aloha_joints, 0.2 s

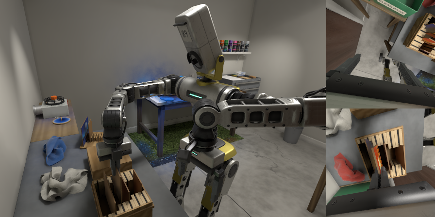R joints 87 6 -89 64 -93 90 158, 516 2 191, 0 0 -100, -98 17 0, 3. L joints 130 60 -125 112 -72 84 -135, 400 280 280, 0 0 -100, 0 -100 0, 110. Torso joints 463. Base. Camera 737 530 650, -59 -72 -35, -78 62 4
[2.266, 1.040, -2.178, 1.950, -1.256, 1.465, -2.353, 1.00, 1.520, 0.104, -1.546, 1.123, -1.625, 1.564, 2.763, 0.03, 0.463, 0.000, 0.000, 0.000]

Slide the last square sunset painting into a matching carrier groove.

[2.266, 1.039, -2.178, 1.950, -1.256, 1.465, -2.353, 1.00, 1.510, 0.103, -1.551, 1.120, -1.631, 1.555, 2.761, 0.00, 0.463, 0.000, 0.000, 0.000]
